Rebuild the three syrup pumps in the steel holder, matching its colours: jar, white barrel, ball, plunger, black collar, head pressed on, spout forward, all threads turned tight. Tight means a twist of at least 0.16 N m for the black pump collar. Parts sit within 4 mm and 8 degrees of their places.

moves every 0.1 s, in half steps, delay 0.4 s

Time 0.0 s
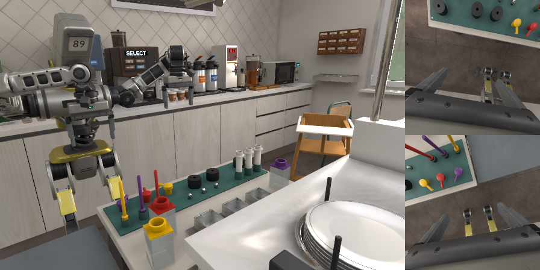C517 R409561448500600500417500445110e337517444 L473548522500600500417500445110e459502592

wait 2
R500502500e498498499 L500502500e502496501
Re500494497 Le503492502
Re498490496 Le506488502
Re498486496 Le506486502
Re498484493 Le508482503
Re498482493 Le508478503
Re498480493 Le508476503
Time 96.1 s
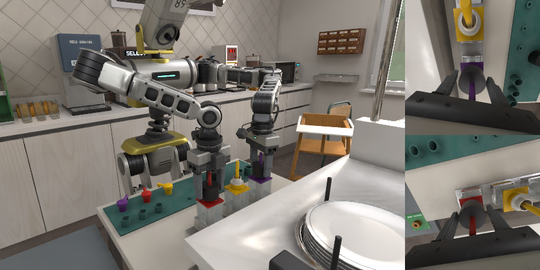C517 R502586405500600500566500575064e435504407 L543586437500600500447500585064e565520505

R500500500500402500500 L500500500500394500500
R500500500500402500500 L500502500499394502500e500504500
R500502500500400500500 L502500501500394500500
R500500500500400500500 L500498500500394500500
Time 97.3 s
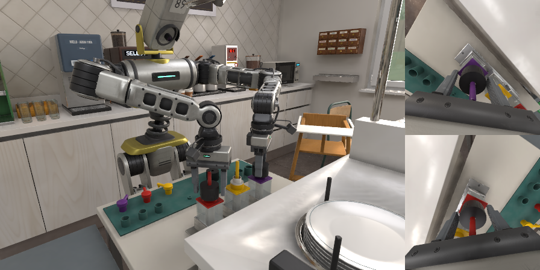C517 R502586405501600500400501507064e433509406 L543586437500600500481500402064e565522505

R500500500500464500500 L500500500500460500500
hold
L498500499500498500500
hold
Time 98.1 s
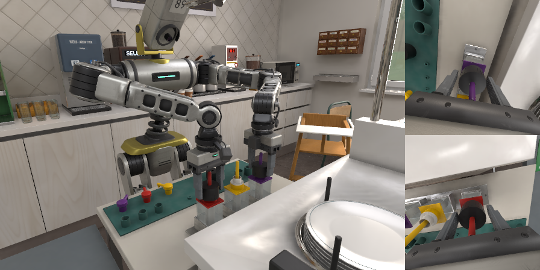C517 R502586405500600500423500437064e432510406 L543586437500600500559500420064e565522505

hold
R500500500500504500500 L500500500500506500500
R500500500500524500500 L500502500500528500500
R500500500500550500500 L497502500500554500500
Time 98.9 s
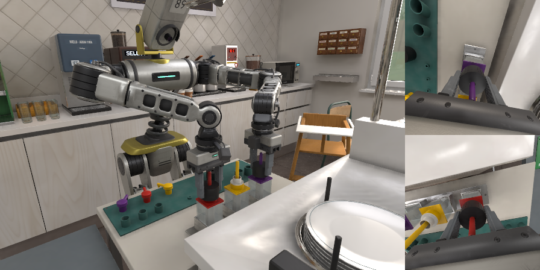C517 R502586405500600500415500447052e432510406 L544586437500600500547500412051e565523505

R501502498500598500500 L498502499500606500500e500492497
R501502498500598500500 L498502499500608500500
R500502500500600500500 L500502500500608500500
R502502501500600500500e503488502 L500502500502608501500
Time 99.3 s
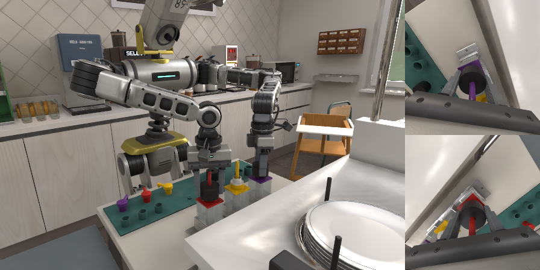C517 R501586405500600500401500511052e433509406 L544586437500600500478500403051e565522505

R503502500500600500500 L500502500502608501500
R503502500500600500500 L500502500500606500500
R501502498500600500500 L500502500500606500500e500496497
R500502500498598499500 L500502500500608500500
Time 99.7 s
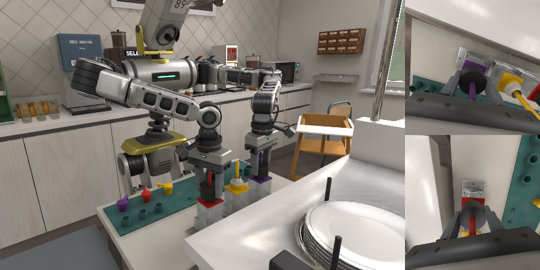C517 R501586405500600500434500575052e434507406 L543586437500600500415500448051e565521505

R501502498498598499500 L500502500500608500500
R501502498500600500500 L500502500500608500500
R501502498500600500500e505488504 L500502500500608500500e500494500
R501502498498600499500 L500502500500606500500
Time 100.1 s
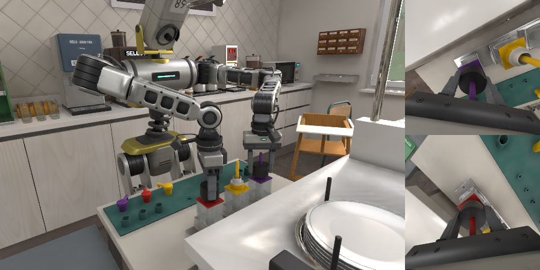C517 R501586405500600500502500600052e434506407 L543587437500600500403500524051e565520505

R501502498498600499500 L500502500500606500500
R501502498500600500500 L500504500500608500500
R501502498500600500500 L500504500500608500500e500496500
R501502498500600500500 L500504500500608500500
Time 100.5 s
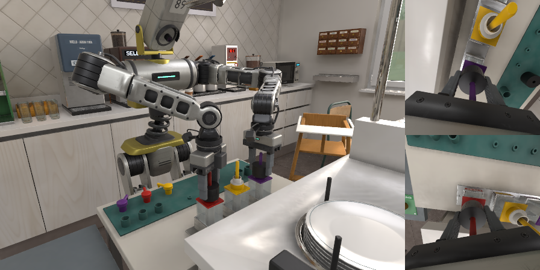C517 R501586405500600500575500566052e435504407 L543587437500600500458500591051e565520505

R501502498498600499500 L500502500500608500500
R501502498498600499500e508484506 L500502500500606500500
R501502498500600500500 L500502500500606500500
R501502498500596500500 L500502500500604500500e500492497
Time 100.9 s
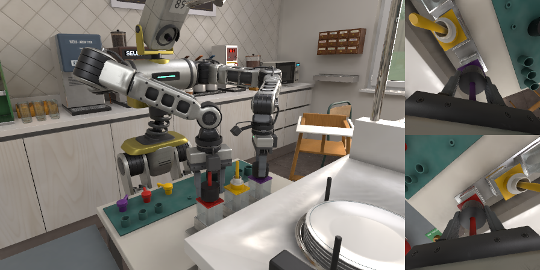C517 R502587405500600500600500498052e436502408 L543587437500600500536500593051e565519504

R501502498498582499500 L500502500500592500500
R500502500498564499513 L500502500500572500513
R501502498500536500500 L500502500500540500500
R500502500500512500500
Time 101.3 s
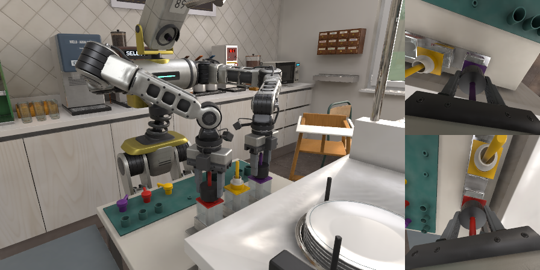C517 R502587405500600500579501438052e438499409 L543587437500600500587500549051e565519504

R500500500
R500498500498496499500 L501498498500496500500
R500500500500476500500 L501500498500472500500
R500500500500450500500 L500500500500444500500
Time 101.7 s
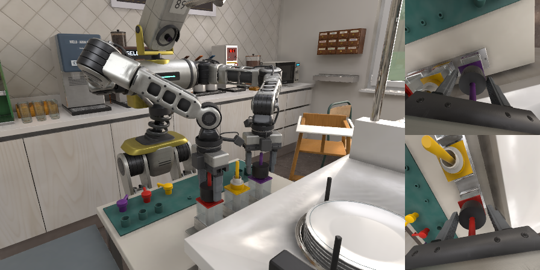C517 R502587405500600500549500413065e438498410 L543587437500600500600500507064e565519504

R500500500500426500500 L500500500500420500500
R500500500500410500500 L500500500500402500500e500498500
R500502500500402500500 L500500500500394500500
R500500500500400500500 L500500500500394500500
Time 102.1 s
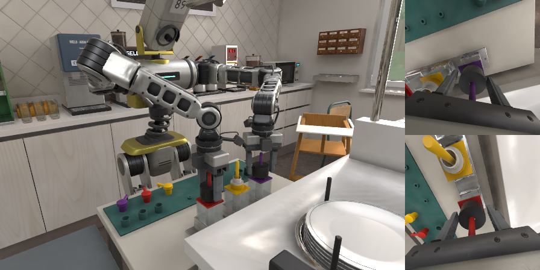C517 R502587405500600500560500420065e438499409 L543587437500600500598500521064e565519504

R499500502500402500500 L500500500500394500500e500500500
R500500500500402500500 L500500500500392500500
R500500500500400500500 L500500500500392500500
R498502499500400500500 L500500500500392500500
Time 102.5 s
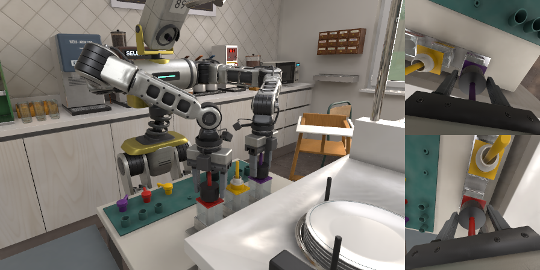C517 R502587405500600500597500474065e436502408 L543587437500600500559500581064e565520505

R500500500500400500500 L500500500500394500500e500498500
R500500500500400500500 L500500500500394500500
R500500500500400500500e503504500 L500500500500394500500
R500500500500400500500 L500502500502392501500
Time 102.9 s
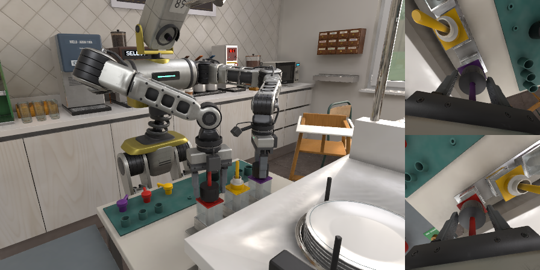C517 R502587405500600500589500546065e435504407 L543587437500600500484500599064e565520505

R501500498500402500500 L500500500500392500500e500500500
R500500500500402500500 L500500500500392500500
R500500500500402500500 L500500500500394500500
R500500500500402500500 L500500500500394500500e500500500
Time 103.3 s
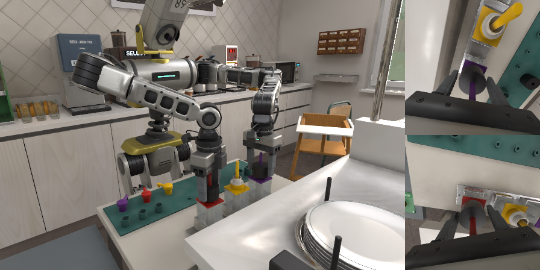C517 R502587405500600500525500597065e434505407 L543587437500600500413500549064e565521505

R500500500500400500500 L500500500500394500500
R500500500500400500500 L500498500500392500500
R500500500500400500500 L500500500500392500500
R500500500500400500500e500502500 L500500500500392500500e500500503
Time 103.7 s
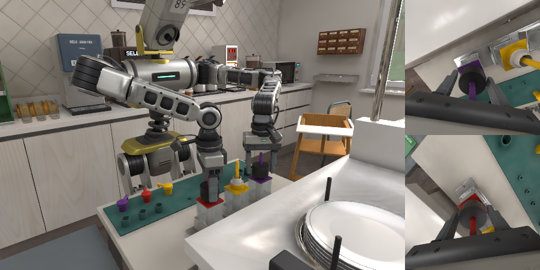C517 R502587405500600500454500589065e434507406 L543587437500600500404500472064e565521505

R500500500500400500500 L500500500500394500500
R500500500500400500500 L500500500500394500500
R500502500500400500500 L500502500500394500500e500502500
R500500500500404500500 L500502500500396500500
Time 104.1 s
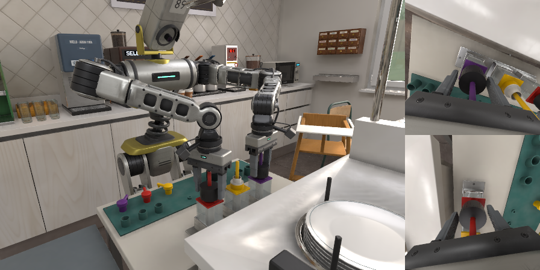C517 R502587405500600500406500534065e433509406 L543587437500600500453500412064e565522505

R500500500500418500500 L500500500500410500500
R500500500500438500500 L500500500500428500500
R500500500500466500500 L500500500500460500500
R500500500500488500500 L500498500500486500500
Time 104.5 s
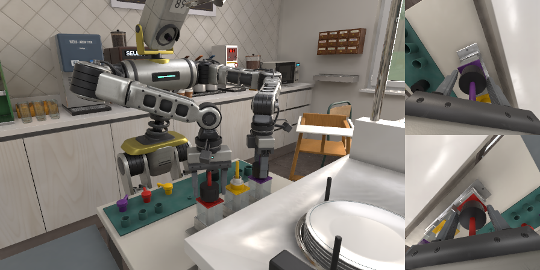C517 R502587405501600500407500462065e433510406 L543587437500600500529500404064e565522505

hold
L500500500
R500500500500500500483 L500500500498502499483
hold
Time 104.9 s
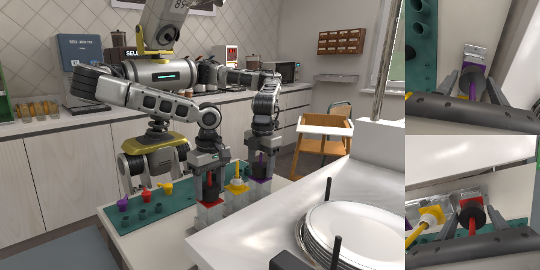C517 R502587405501600500422501437065e432511406 L543587437500600500559500419064e565523505

L500500500500500500500
hold
R500500500500504500500 L500500500500504500500
R500500500500524500500 L500500500500528500500
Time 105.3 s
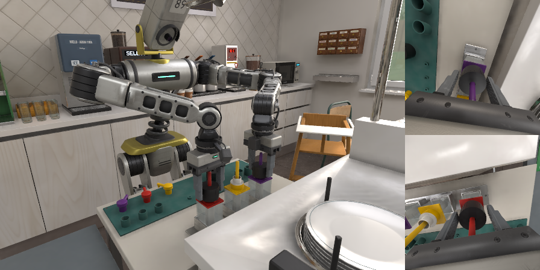C517 R502587405501600500423500437052e432511406 L543587437500600500559500419051e565523505

R500500500500550500500e504492501 L500500500500554500500e502490501
R500500500500574500500 L500500500500580500500
R500500500500590500500 L500500500500598500500
R500500500500598500500 L500502500500606500500
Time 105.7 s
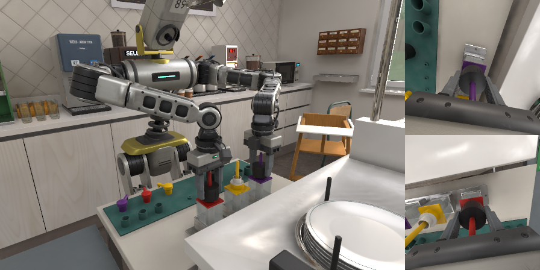C517 R502587405501600500421500439052e432511406 L543587437500600500556500417051e565523505

R500500500500600500500 L500502500500606500500
R502500501500600500500e506490502 L500502500500606500500e502492501
R502500501500598500500 L500502500500608500500
R502500501500598500500 L500502500500608500500
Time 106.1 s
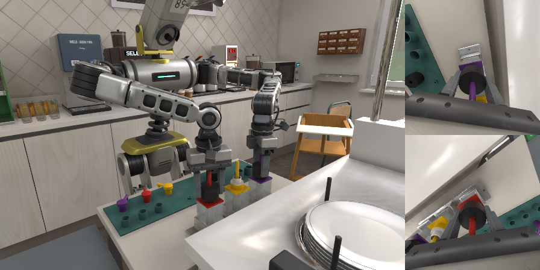C517 R501587405500600500400500492052e433510406 L543587437500600500497500400051e565522505

R501500498501600498500 L500502500500608500500
R501500498501600498500 L500500500500608500500e500496500
R501500498501600498500 L498500499500608500500
R502500501500600500500 L498500499500606500500
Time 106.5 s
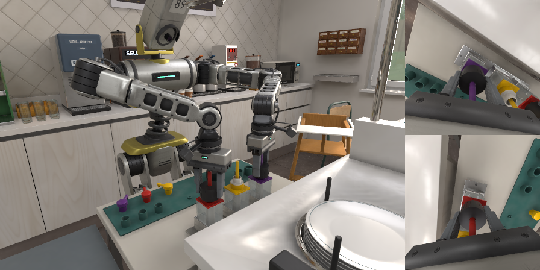C517 R501587405500600499427500568052e434508406 L544587437500600500420500439051e565521505

R502500501500600500500e505488504 L500500500500608500500e500494500
R500500500498600499500 L500502500500608500500
R500500500498600499500 L500502500500608500500
R501500498500600500500 L500502500500606500500
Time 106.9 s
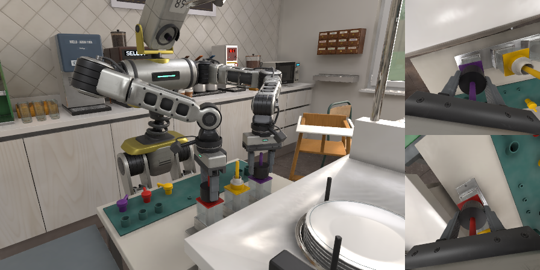C517 R501587405500600500483500599052e434507406 L543587437500600500400500505051e565521505

R501502498500598500500 L500502500500606500500e500494497
R501502498498598499500 L500502500500608500500
R500502500498600499500e505486504 L497502500500608500500
R501502498500600500500 L497502500500608500500
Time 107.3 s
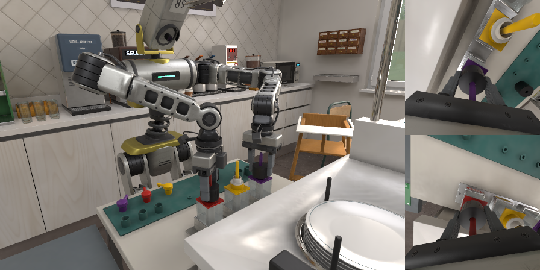C517 R501587405500600500554500584052e435505407 L544587437500600500434500575051e565521505

R501500498501600498500 L500502500500608500500
R501500498500600497500 L500502500500608500500
R500500500498600499500 L500502500500606500500e500494497
R501500498500600500500 L500502500500606500500
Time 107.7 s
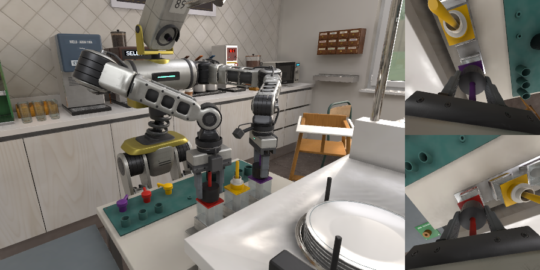C517 R502587405500600500597500526052e436503408 L543587437500600500507500600051e565520504

R501500498500596500500 L500502500500604500500
R501500498500582500500e508484506 L500502500500590500500
R501502498498564499513 L500502500500572500513
R501500498498536499500 L500500500500542500500
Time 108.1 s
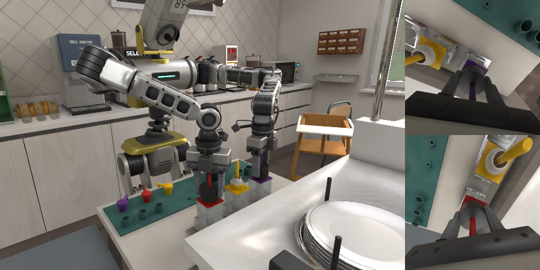C517 R501587406500600500589500454052e437501408 L543588437500600500576500565051e565519504

R500500500500508500500 L500498500500510500500
R499500502500478500500 L500498500500474500500
R499500502500452500500 L500498500500444500500
R500500500500426500500 L500500500500418500500e500498500
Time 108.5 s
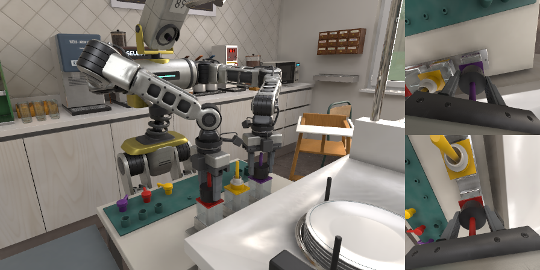C517 R502587405500600500551500414065e438498409 L543588437500600500600500510064e565520504

R500500500500410500500 L501500498500402500500
R500500500500402500500 L500500500500394500500
R500500500500400500500 L500500500500394500500e500500500
R500500500500400500500 L500500500500394500500
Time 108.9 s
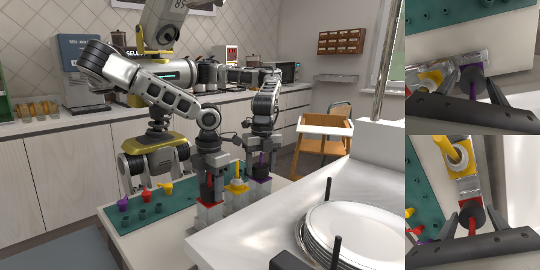C517 R502587405500600500569500428065e437500409 L543587437500600500594500535064e565520505

R500500500500400500500 L500500500500392500500
R500502500500400500500 L500500500500392500500e500500500
R498502499500400500500 L500502500500392500500
R500500500500402500500 L500500500500394500500
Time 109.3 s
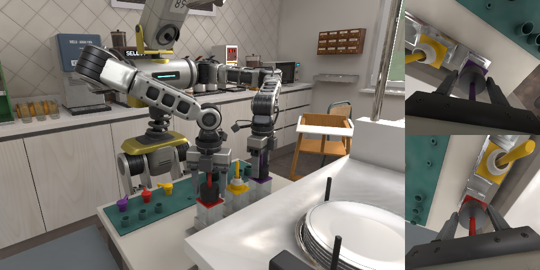C517 R502587405500600500600500492065e436502408 L543588437500600500543500590064e565520504

R500500500500402500500e498504499 L500500500500394500500e500500500
R500500500500400500500 L500500500500392500500
R500500500500400500500 L500500500499392502500
R500500500500400500500 L500500500499392502500e502502504
